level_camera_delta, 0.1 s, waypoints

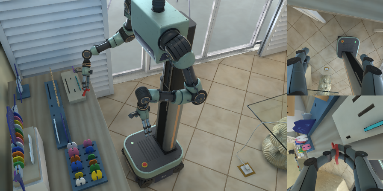R -379 1277 1301, -6 73 -68, 4 68 73, 0, tips 0 -6 144, 12 12 146, -12 12 147. L 23 1155 895, 0 100 0, -46 0 89, 126, tips 0 75 145, 12 -74 147, -12 -74 147. Base. Camera 1375, 2 72 70, 100 -3 0

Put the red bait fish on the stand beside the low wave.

R496496498529441502499t500512494i500489496m500486494 L501500500500500500500 B500499500
